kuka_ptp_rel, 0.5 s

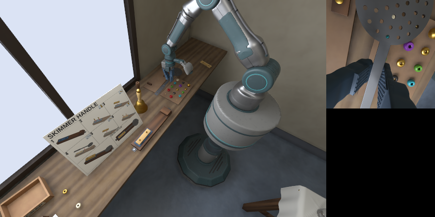R joints 0 49 107 -3 32 -96, 517 -6 86, -15 -2 -99, -98 -14 15, 15. Torso joints 278. Base. Camera 53 698 863, 35 -48 -81, -76 -64 5

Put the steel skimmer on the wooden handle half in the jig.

PTP_REL {A1 -13.85, A2 -5.08, A3 14.33, A4 5.20, A5 -8.95, A6 10.15}
GRIP(0.2)
